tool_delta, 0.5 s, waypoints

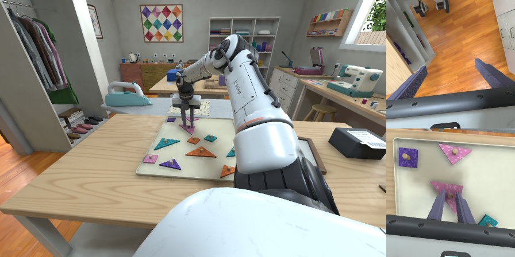R -24 387 711, 4 98 20, 98 0 -18, 27. L -459 55 -101, 0 100 0, -37 0 -93, 128. Base. Head -68 30. Camera 418, 0 50 87, 100 0 0

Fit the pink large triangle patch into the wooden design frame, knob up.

R499500502500500500479 L500500500 B500500500
